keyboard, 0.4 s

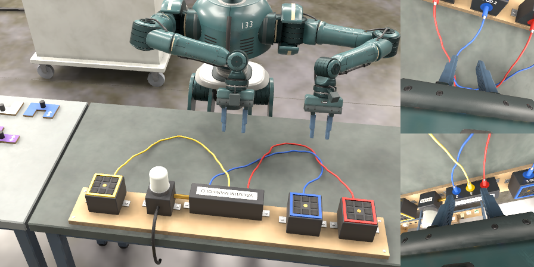R 87 990 1169, -6 89 -46, 99 -1 -15, 50. L 354 1014 1161, -7 88 -46, -99 0 15, 36. Base. Camera 1185, -1 65 76, 100 2 0

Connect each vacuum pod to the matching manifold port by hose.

esc
